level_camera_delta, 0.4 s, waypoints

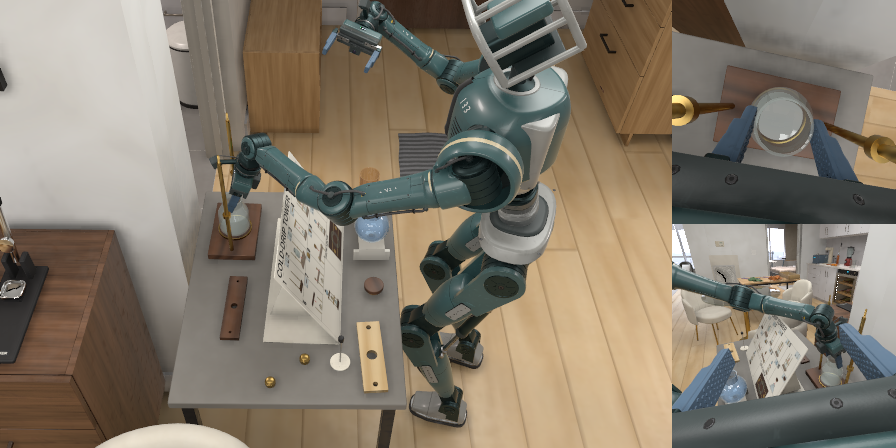R 47 1027 1526, -37 7 -93, -91 -22 35, 110. L -259 1313 1280, -38 92 0, 2 1 100, 56. Base. Camera 1450, 1 74 67, 100 -2 0

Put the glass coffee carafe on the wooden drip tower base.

R500500500 L500510500499499500490 B500500500
